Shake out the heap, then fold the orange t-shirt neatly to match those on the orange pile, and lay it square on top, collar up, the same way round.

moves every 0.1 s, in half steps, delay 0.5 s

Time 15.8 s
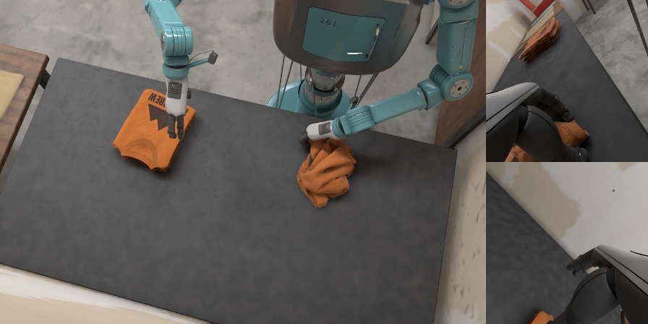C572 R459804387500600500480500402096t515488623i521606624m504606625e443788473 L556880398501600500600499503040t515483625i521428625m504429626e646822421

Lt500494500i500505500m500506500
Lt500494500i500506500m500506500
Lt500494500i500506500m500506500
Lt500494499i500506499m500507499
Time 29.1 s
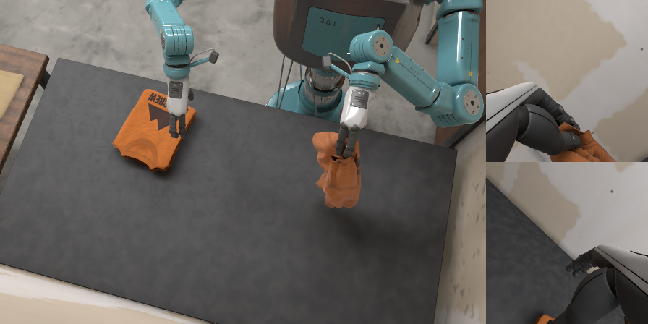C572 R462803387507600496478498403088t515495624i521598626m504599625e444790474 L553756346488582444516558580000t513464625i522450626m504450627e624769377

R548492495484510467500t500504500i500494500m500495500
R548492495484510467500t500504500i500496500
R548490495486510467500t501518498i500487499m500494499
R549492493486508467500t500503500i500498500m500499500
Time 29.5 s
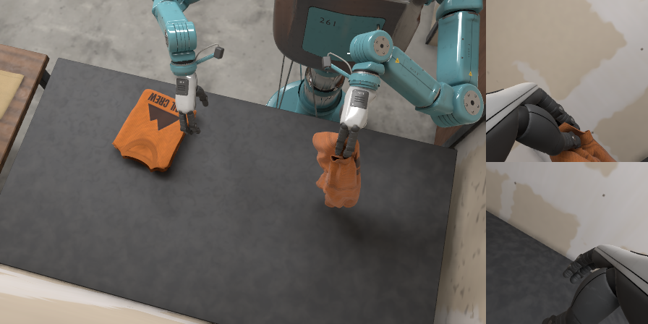C572 R471801385527595486471495404067t515506624i521587625m504588625e448796474 L553756346488582444516558580000t513464625i522450626m504450627e624769377

R549494493486508467500t500496500i500503500m500499500
R550492495486510467500
R550492495486510467500
R552492495484508467500
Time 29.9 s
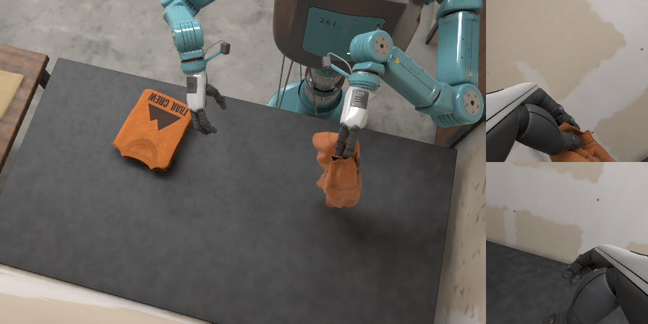C572 R483799384548584474463492408059t515510625i521583625m504585625e455806475 L553756346488582444516558580000t513464625i522450626m504450627e624769377

R553494493484508467500
R551494493486510467500
R551494493486510467500
R550494495486508469500
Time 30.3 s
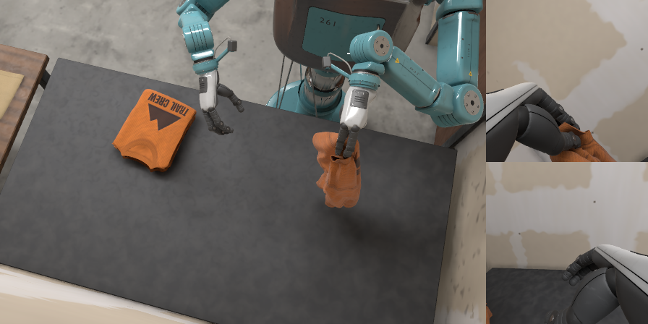C572 R494797382564567462455493411055t515513624i521582625m504583625e465815477 L553756346488582444516558580000t513464625i522450626m504450627e624769377

R544494495488508473500
R536494496489508477500e559514516
R528496496491506481500e535506516
R520498497495502486500e517502513 L500498500
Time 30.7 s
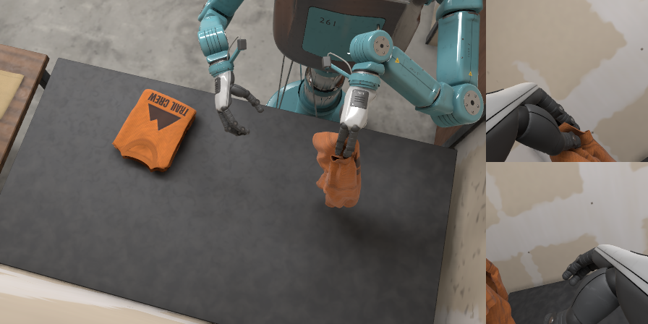C572 R505794380575545451447495415057t515511624i521583625m504583625e480824479 L553756346488582444516558580000t513464625i522450626m504450627e624769377

R510500499e508500506
Re502500502
R500500500500500500500
hold
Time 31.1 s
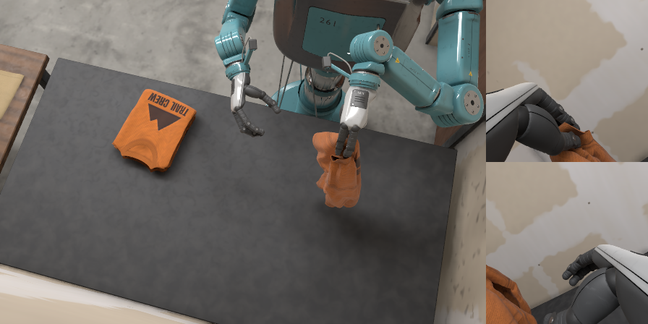C572 R515792378578524443441498419057t515511624i521583625m504583625e496828482 L553756346488582444516558580000t513464625i522450626m504450627e624769377

R500498498t500503500i500497500m500497500 L500500500
R503496488500494500500t500509500i500491500m500492500
R508494474498486498500t500512500i500488500m500488500
R513490457498478498500t500507500i500492500m500492500
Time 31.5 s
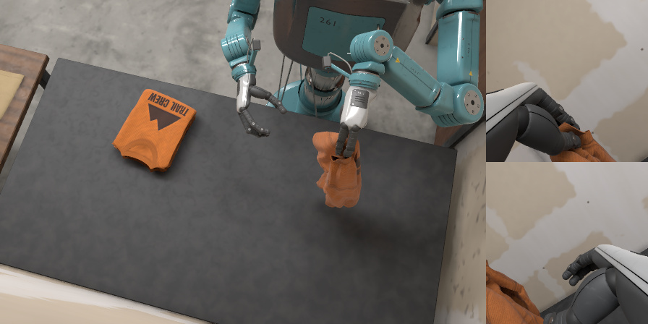C572 R518791378579517441440500420057t515511624i521583625m504583625e498828484 L553756346488582444516558580000t513464625i522450626m504450627e624769377

R515486445498472498500t500509498i500495499m500497499
R517484443498470498500t500499500i500499500m500498500
R517486445498470496500t500502500i500497500m500497500
R519486447498470496500t500507499i500494499m500497500
R519484447498470496500t502524494i499484496m500492498
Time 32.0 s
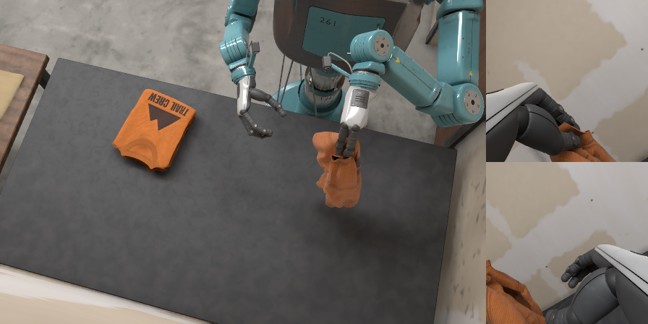C572 R519790374583516447446500416039t515520625i521573625m504574625e492828476 L553756346488582444516558580000t513464625i522450626m504450627e624769377

R521486449498470498500t500501500i500499500m500499500
R523486451500470498500t501508498i500495499m500496499
R525486453500470496500t499488503i501509502m500503501
R525488455500470496500
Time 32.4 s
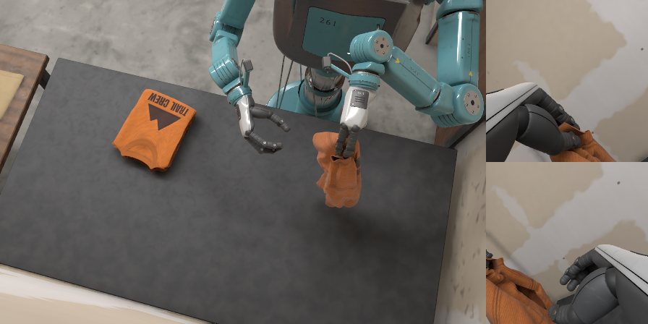C572 R523788364592514464463500407033t515522624i521571625m504571625e484824464 L553756346488582444516558580000t513464625i522450626m504450627e624769377

R522490461500474498500t499491502i500506502
R518490469500480498500
R513494479500486498500
R511496485500490500500
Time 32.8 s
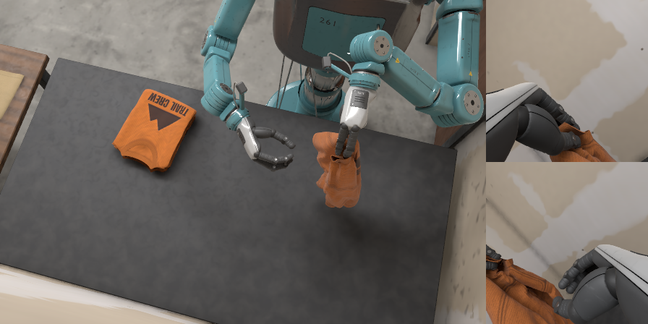C572 R528784354598512486486500401017t516533622i521563624m504567624e480818447 L553756346488582444516558580000t513464625i522450626m504450627e624769377

R506498492500494500500
hold
hold
hold
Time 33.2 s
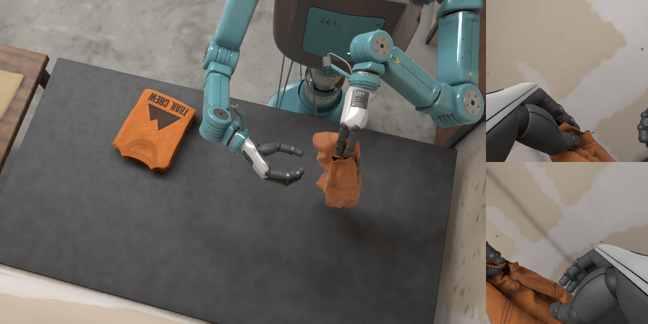C572 R532782347599509505505500400028t515526624i521569626m504569625e483811433 L553756346488582444516558580000t513464625i522450626m504450627e624769377

R504504500t500505500i500495500m500496500
R510508501500502500500
R516510501m500496500
R520512501500504500500t500503499i500496499m500499500
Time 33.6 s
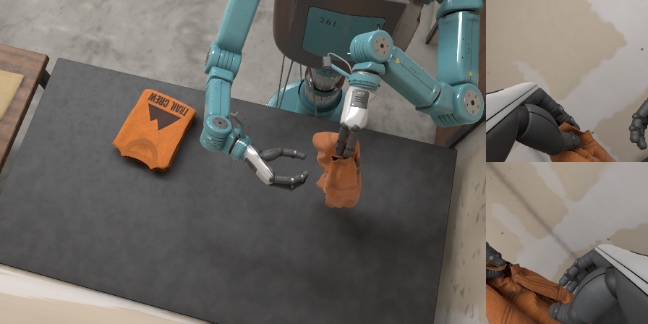C572 R534781345599509511511500401029t515525624i521569626m504569625e484808430 L553756346488582444516558580000t513464625i522450626m504450627e624769377

R522512499t501510497i500492497m500497499
R524512499500504500500t500501500i500498499m500499500
R524510501t501506499i500496499m500498499
R524508501500502500500t501510497i500494498m500496499e500506506
R524504499500504500500t500496501i500504501m500500501e494502504
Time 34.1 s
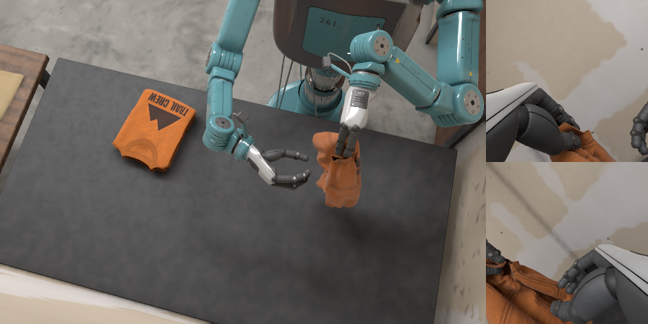C572 R536783345599509510510500400020t515529624i521564626m504565625e485809430 L553756346488582444516558580000t513464625i522450626m504450627e624769377

R524502499t499493502i500506502e496500504
R524502501e502500502
R526502502
R526500500
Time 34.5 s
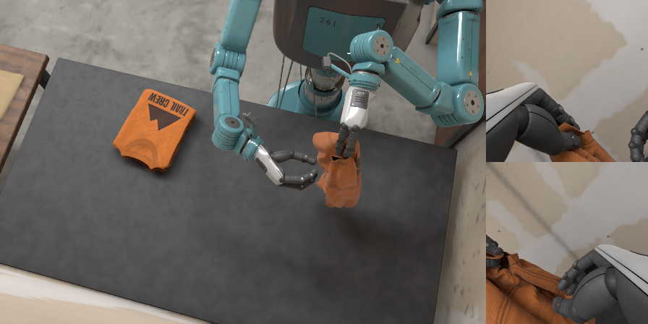C572 R541785345599509507507500400011t516535623i521559624m504563624e487812432 L553756346488582444516558580000t513464625i522450626m504450627e624769377

R526500500e500498496
R526498500e494496496
R524496501e496496496
R522492501e500496496
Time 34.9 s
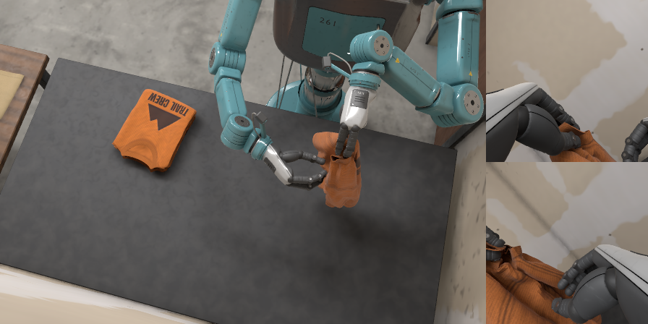C572 R546786345599509505506500400016t515532624i521563625m504563625e487812432 L553756346488582444516558580000t513464625i522450626m504450627e624769377

R522488501
R520484501
R516482501
R512482501
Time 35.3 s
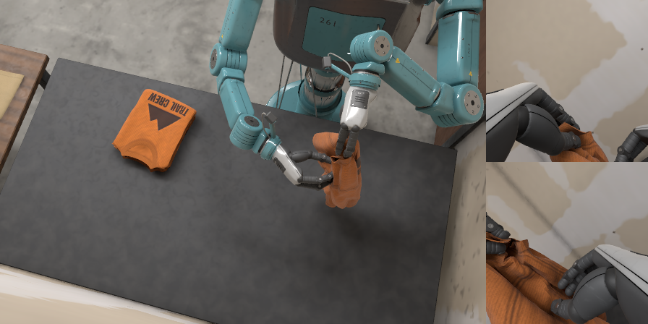C572 R552786345599509506506500400017t515531624i521563625m504563625e488811431 L553756346488582444516558580000t513464625i522450626m504450627e624769377

R510484501
R506488500
R504492500
hold
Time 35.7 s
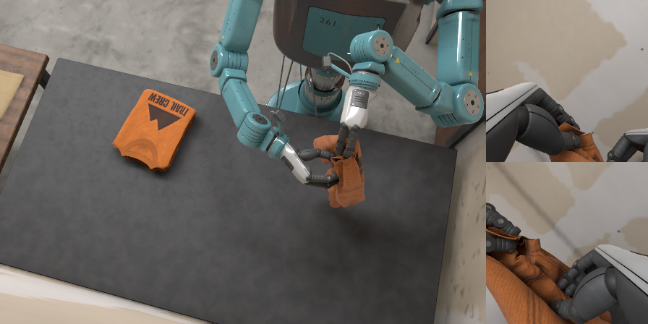C572 R556783345599509506506500400017t515531624i521563625m504563625e488810430 L553756346488582444516558580000t513464625i522450626m504450627e624769377

R500498500
hold
hold
hold
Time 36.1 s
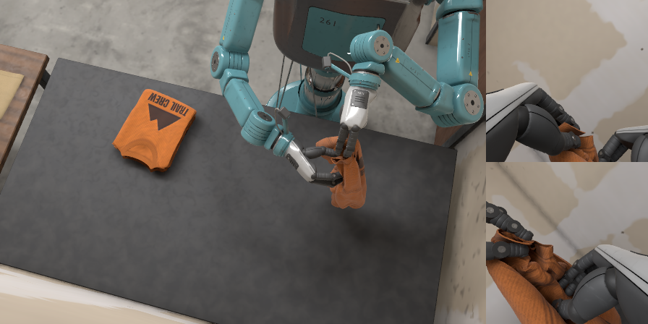C572 R558780345599509506506500400017t515531624i521563625m504563625e489809429 L553756346488582444516558580000t513464625i522450626m504450627e624769377

hold
hold
hold
hold
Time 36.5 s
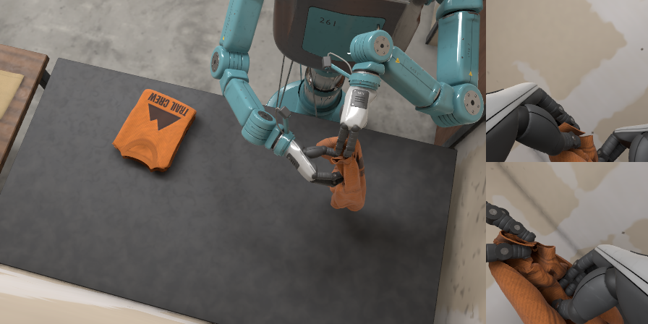C572 R559780345599509506506500400017t515531624i521563625m504563625e489809428 L553756346488582444516558580000t513464625i522450626m504450627e624769377

hold
hold
hold
hold
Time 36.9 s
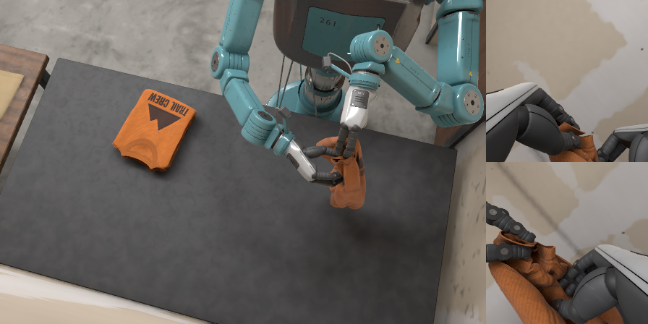C572 R559780345599509506506500400017t515531624i521563625m504563625e489809428 L553756346488582444516558580000t513464625i522450626m504450627e624769377

R504500502t500504500i500496500m500496500
R506500500t500506500i500495500m500495500e490496499
R508500500i500494500m500494500e486492497
R506500500t500505500i500494500m500494500e486492497
Rt500505500i500494500m500494500
Rt500505500i500494500m500494500
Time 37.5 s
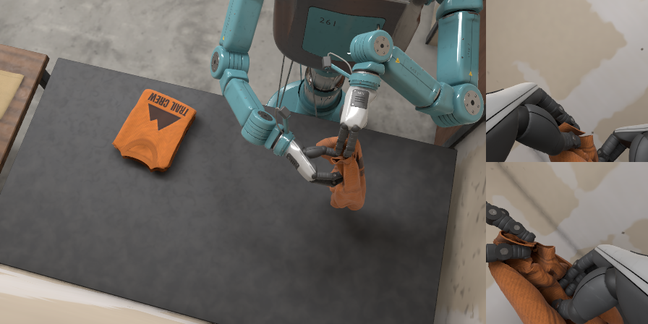C572 R559780345599509506506500400016t515531624i521562626m504563626e489809428 L553756346488582444516558580000t513464625i522450626m504450627e624769377

Rt500506499i500493499m500494499
Rt500508499i500492498m500493499
Rt500506499i500495499m500497499
Rt502521493i498486495m500493496
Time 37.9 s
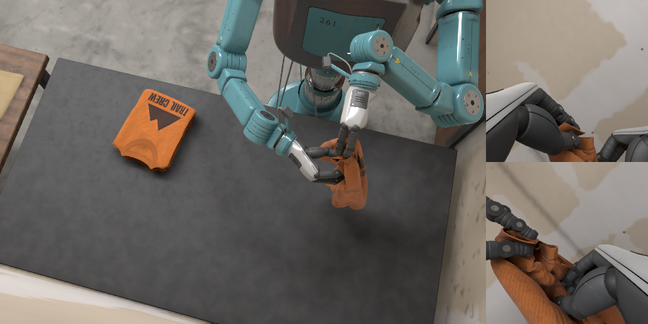C572 R560780345599509506506500400004t515536625i521556626m504556626e486808428 L553756346488582444516558580000t513464625i522450626m504450627e624769377

Rt504536483i497477489m501487492
Rt505544477i497471485m501484491
Rm502484491
hold
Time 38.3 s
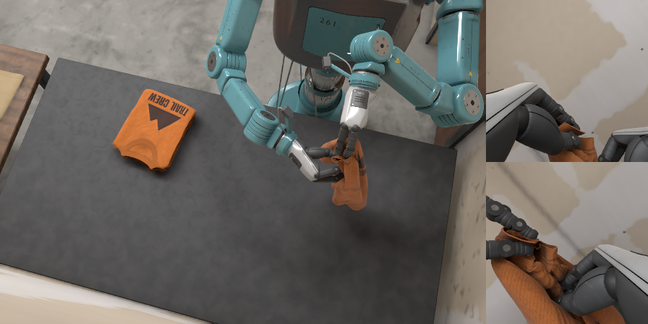C572 R560780345599509506506500400002t515536626i522553626m504552627e486808428 L553756346488582444516558580000t513464625i522450626m504450627e624769377

hold
hold
hold
hold
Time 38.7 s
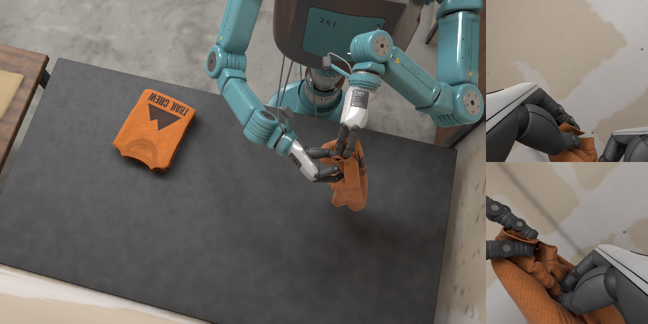C572 R560780345599509506506500400000t515537626i521552626m505553626e486808428 L553756346488582444516558580000t513464625i522450626m504450627e624769377

hold
hold
hold
hold
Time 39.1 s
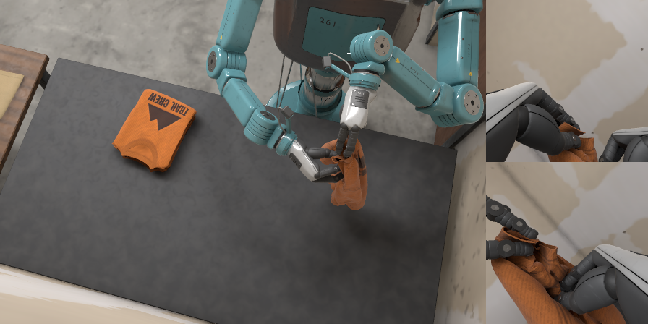C572 R560780345599509506506500400000t515537626i521552626m504552626e486808428 L553756346488582444516558580000t513464625i522450626m504450627e624769377

hold
R492498502500502502500
R482494505500504506500
R469490508500506508500
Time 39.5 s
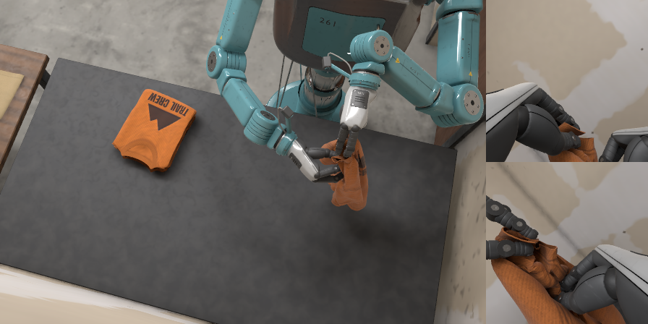C572 R560780345599509506506500400000t515537626i521552626m504552626e486808428 L553756346488582444516558580000t513464625i522450626m504450627e624769377

R461486510499508510500
R459484510499508512500
R461482512499508512500
R463482512499506510500
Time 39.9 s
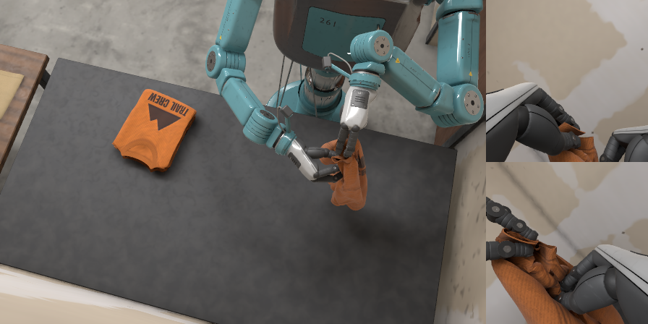C572 R559779345599510505505500400000t515537626i521552626m504552626e486808428 L553756346488582444516558580000t513464625i522450626m504450627e624769377

R465480510501506512500t506543477
R467478510501506512500
R467478510501506512500
R467476512501506514500
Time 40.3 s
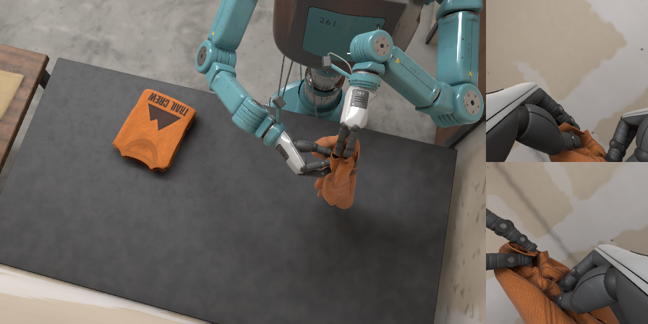C572 R551777347598518499499500400000t515537626i521552626m504552626e479806430 L553756346488582444516558580000t513464625i522450626m504450627e624769377

R469474512501506514500
R473476510501506512500
R480480507500506508500
R486484505500504506500
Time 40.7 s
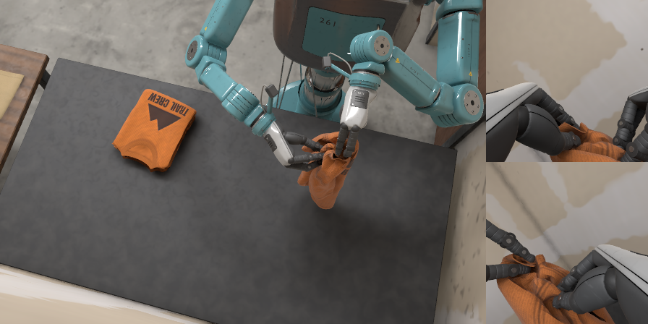C572 R543772350596527494493500400000t515537626i521552626m504552626e471801431 L553756346488582444516558580000t513464625i522450626m504450627e624769377

R490488503500502506500
R494494502
hold
hold
